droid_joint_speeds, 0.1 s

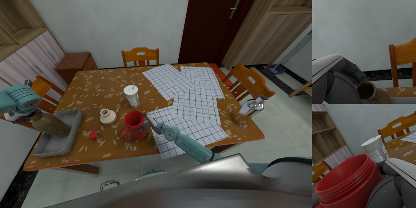R joints 5 15 -37 91 -121 13 -151, 420 34 122, 9 94 -33, 100 -10 0, 96, tips 16 -11 123, 21 110 121, 4 109 125. L joints 98 56 -122 85 -127 81 -19, 524 524 231, 42 15 -90, 34 -94 0, 33, tips 16 -22 124, 21 -69 125, 4 -70 125. Torso joints 389. Base. Head -13 52. Camera 115 -17 679, 60 -14 -79, -22 -97 0

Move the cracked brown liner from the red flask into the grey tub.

[0.00, 0.00, 0.00, 0.00, 0.00, 0.00, 0.00, 0.00, 0.010, -0.013, -0.001, 0.000, 0.014, -0.011, 0.000, 0.012, -0.010, 0.00, 0.00, 0.00, 0.00, 0.00, 0.00, 0.00, 0.66, 0.011, 0.012, 0.001, 0.001, -0.022, 0.001, 0.000, -0.021, 0.000, 0.000, 0.000, 0.000, 0.00, 0.00, 0.00]
